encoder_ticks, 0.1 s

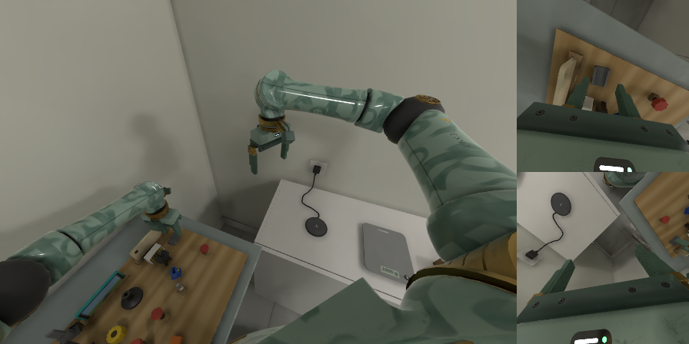R joints 94 46 -87 96 131 -117 -103, 475 -242 1188, 0 -1 -100, -23 97 -1, 110. L joints 67 11 -86 48 98 -87 29, 543 125 927, -1 0 -100, -57 -82 1, 48. Torso joints 481. Base. Camera 104 -35 1526, 68 -31 -67, -41 -91 0
3119,2567,1062,3145,3539,718,876,110,2806,2177,1066,2595,3161,1060,2375,48,481,0,0,2048

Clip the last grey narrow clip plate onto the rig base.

3118,2568,1063,3145,3539,718,875,110,2785,2160,1068,2551,3134,1100,2339,48,481,0,0,2048
